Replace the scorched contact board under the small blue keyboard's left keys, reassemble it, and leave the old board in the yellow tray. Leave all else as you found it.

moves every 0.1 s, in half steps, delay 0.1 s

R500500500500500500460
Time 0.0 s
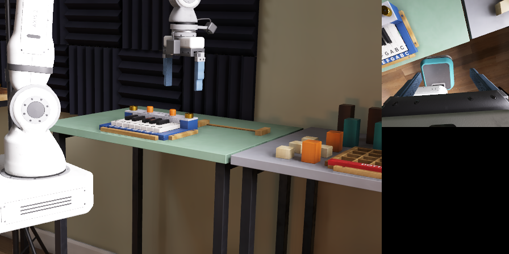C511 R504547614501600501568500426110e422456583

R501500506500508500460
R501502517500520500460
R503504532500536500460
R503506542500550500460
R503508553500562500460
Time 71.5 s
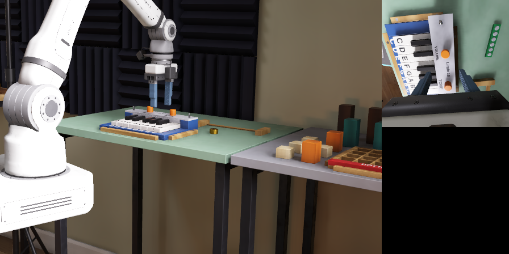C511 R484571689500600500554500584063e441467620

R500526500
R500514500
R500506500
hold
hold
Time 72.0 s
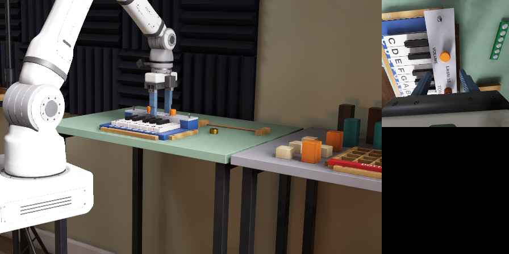C511 R484577689500600500554500584063e442469622

R500500500500500500481
hold
hold
hold
hold
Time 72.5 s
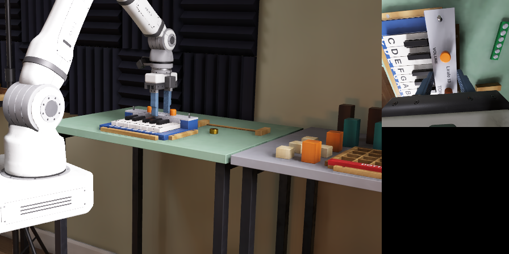C511 R484577689500600500554500584051e442469622

hold
hold
R500500500500500500504
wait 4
R500492500
R499480498
R499466498
R504456498
R527458493
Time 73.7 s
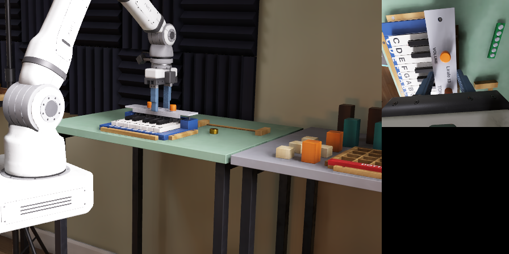C511 R484572689500600500554500584051e441468621

R555468485500498500500
R579478481
R593484478500498500500
R599492473
R601496472500498500500
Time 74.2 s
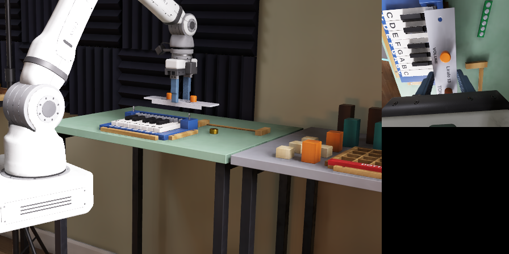C511 R503566684500600500553500585051e447469619

R597502473
R593506478499498498500
R573510482499498498500
R551512487
R525508492
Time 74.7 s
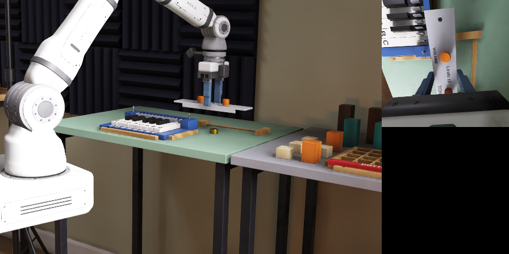C511 R526567678500600500552500586051e460475620

hold
hold
hold
R513500514
R524502527
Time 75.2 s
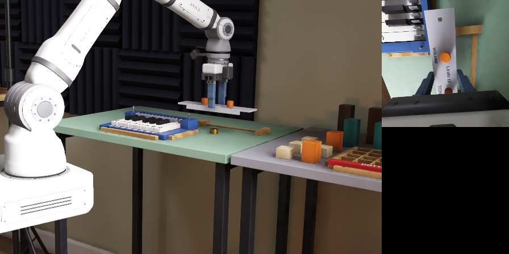C511 R528568678500600500552500586051e462476620

R536512539
R540518544
R540528544500498500500
R535534537
R524536525502500499500
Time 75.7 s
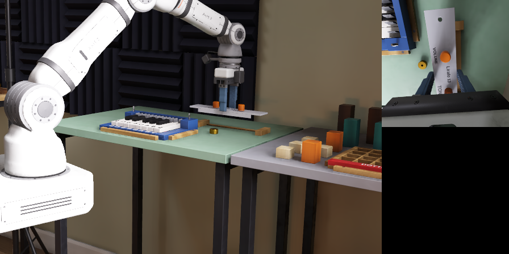C511 R538573688500600499551501586051e470486628

R513534514
R504528505
R503526501
R500522500
R499518498
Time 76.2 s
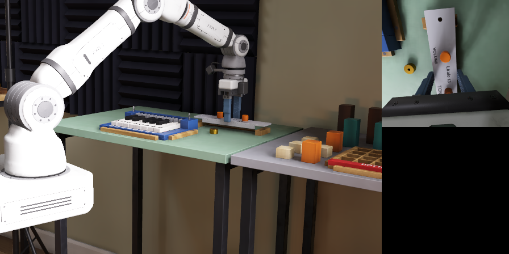C511 R541581691500600500551500586051e474493632

R499512498
R499506498500500500512
R500502500
hold
hold
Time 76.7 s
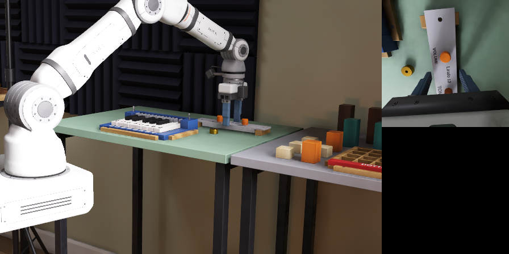C511 R540584691500600500551500586063e475494633

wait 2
R500486500
R496472500500502500460
R478462499500512500460
R455460497500526500460
R432462499500540500460
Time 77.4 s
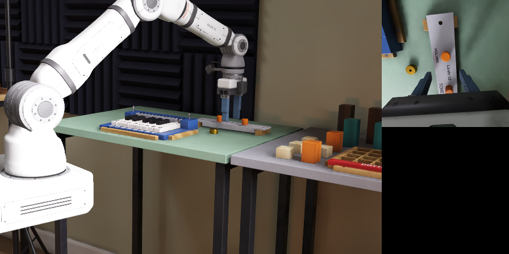C511 R539579691500600500554500584058e473491632

R417468499500548500500
R412476498500552500500
R410480497500554500500
R410482497498554501500
R408484498498554501500
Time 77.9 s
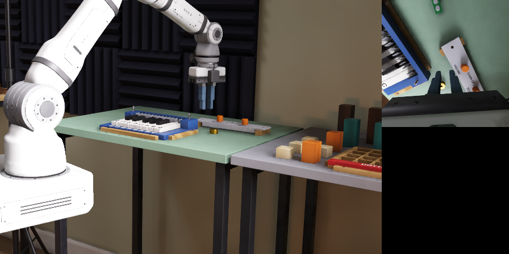C511 R517572691500600501585499553018e459478627

R410488499500554500500
R410490497500554500500
R410492497500554500500
R408494498500554500500
R409496500500554500500
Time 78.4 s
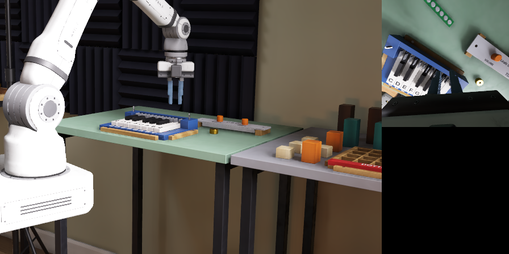C511 R493568690501600500600499505018e445469621

R410500497501556502500
R412506498501554502500
R417510499500550500500
R434514498498540501500
R455514497498528501500
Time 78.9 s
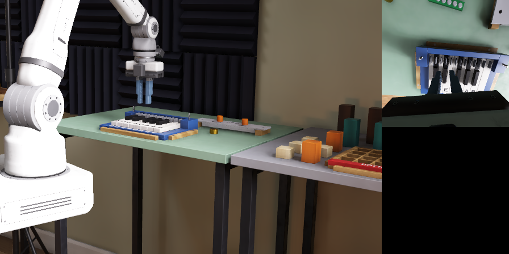C511 R469569690501600500590500457018e433464617

R478510499501514502500
hold
R500500500
hold
R500502500
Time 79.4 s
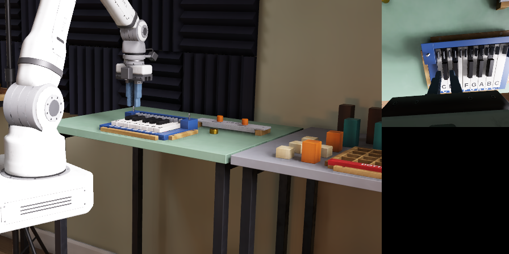C511 R463571689500600500584500446018e431464616

R500510500
R500520500500502500500
R500528500
R500532500
R500528500
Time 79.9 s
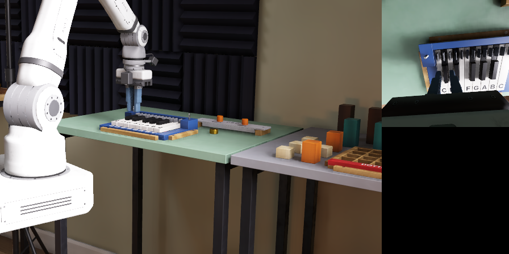C511 R463576689500600500584500445018e432464618

R500522500
R500512500
R500506500
hold
hold
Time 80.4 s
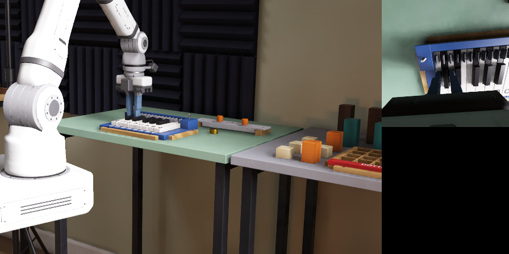C511 R463580690500600500584500445018e433466621

R499500498500500500490
hold
R500500500
hold
hold
R500500500500500500497
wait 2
R500488500
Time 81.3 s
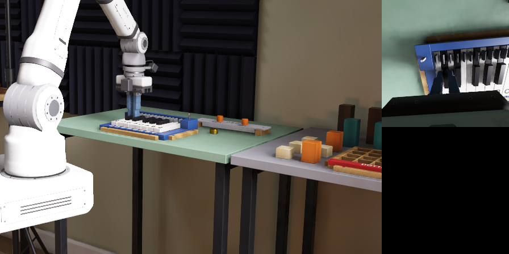C511 R463580689500600500584500445011e433466621

R500472500
R500452500
R496442502
R480450509
R459466520
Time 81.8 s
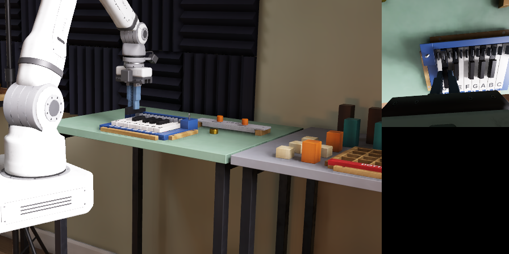C511 R462572690500600500584500445011e431464617

R437484531
R426494536
R420504537
R419508539
R420514541
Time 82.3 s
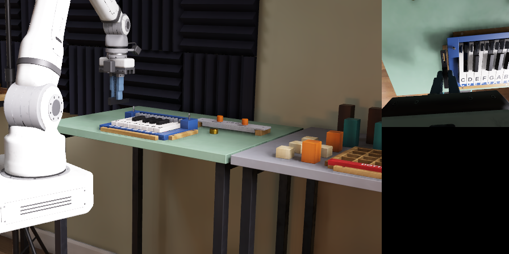C511 R448567696500600500584500445011e426464618

R421516538500500500500
R424522535
R429524533
R446526525
R465522519
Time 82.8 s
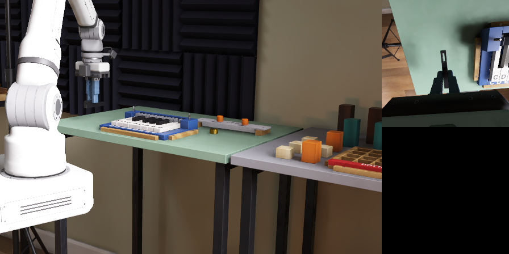C511 R425573707500600500584499445011e419467627

R482512510
hold
hold
hold
R499510498
